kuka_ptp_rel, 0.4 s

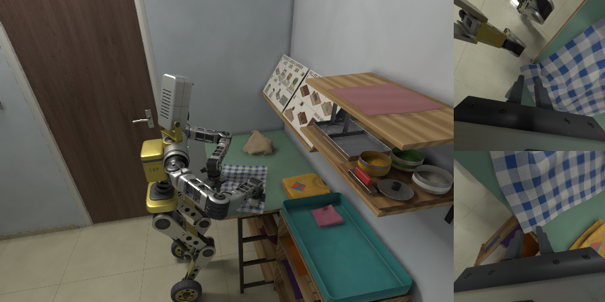R joints 95 63 -112 111 91 -52 75, 437 -221 841, 17 31 -93, 45 82 36, 28. L joints 75 -5 -93 110 75 -93 50, 230 -95 844, 0 0 -100, 91 42 0, 23. Torso joints 365. Base. Camera 147 -1209 1826, 12 84 -53, 98 -17 -5

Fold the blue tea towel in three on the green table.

R: PTP_REL {A1 -3.31, A2 9.19, A3 1.81, A4 1.37, A5 6.67, A6 7.70, A7 -12.95}
R: GRIP(28.0)
L: PTP_REL {A1 0.45, A2 -0.12, A3 0.28, A4 0.62, A5 0.55, A6 -0.18, A7 -2.28}
